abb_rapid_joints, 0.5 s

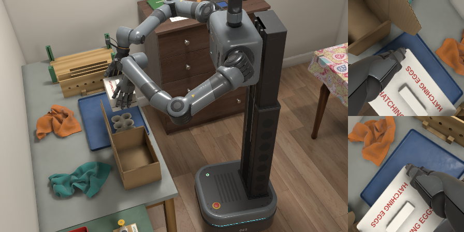R joints 47 67 -48 117 76 -66 133, 587 -121 250, 8 83 -55, 38 -53 -75, 28, tips 58 103 74, 33 143 96, 6 153 101, -22 144 96. L joints 62 34 -53 92 -124 77 -21, 579 -83 247, 34 -77 -54, -19 -62 76, 28, tips 57 -103 74, 33 -143 96, 6 -153 101, -22 -145 96. Torso joints 765. Base. Camera 496 1480 1456, -8 -73 -68, -98 16 -6
T_ROB_R: MoveAbsJ [47.1,67.3,-48.1,116.6,76.2,-66.0,133.4], vmax, fine, tool0;
T_ROB_R: g_MoveTo 28.1;
T_ROB_R: Set_thumb [57.7,103.1,73.9];
T_ROB_R: Set_index [33.3,142.8,96.4];
T_ROB_R: Set_middle [5.6,152.6,101.5];
T_ROB_R: Set_ring [-21.9,144.5,96.4];
T_ROB_L: MoveAbsJ [62.4,34.3,-53.4,92.3,-123.7,77.4,-20.7], vmax, fine, tool0;
T_ROB_L: g_MoveTo 28.1;
T_ROB_L: Set_thumb [57.4,-103.3,73.6];
T_ROB_L: Set_index [33.3,-142.9,96.3];
T_ROB_L: Set_middle [5.6,-153.0,101.3];
T_ROB_L: Set_ring [-22.0,-145.1,96.2];
Set_torso [765.0];
Set_base [0.0,0.0,0.0];

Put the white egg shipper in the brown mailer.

T_ROB_R: MoveAbsJ [53.3,51.4,-54.4,115.7,65.6,-69.7,147.0], vmax, fine, tool0;
T_ROB_R: g_MoveTo 13.1;
T_ROB_R: Set_thumb [58.3,103.2,74.0];
T_ROB_R: Set_index [32.4,135.9,103.7];
T_ROB_R: Set_middle [5.6,149.0,105.9];
T_ROB_R: Set_ring [-20.9,137.4,104.4];
T_ROB_L: MoveAbsJ [52.5,53.1,-47.9,104.4,-115.8,71.7,-28.5], vmax, fine, tool0;
T_ROB_L: g_MoveTo 13.4;
T_ROB_L: Set_index [32.4,-136.0,103.7];
T_ROB_L: Set_middle [5.6,-147.3,107.5];
T_ROB_L: Set_ring [-21.1,-138.9,103.1];
Set_base [-0.1,0.0,0.0];
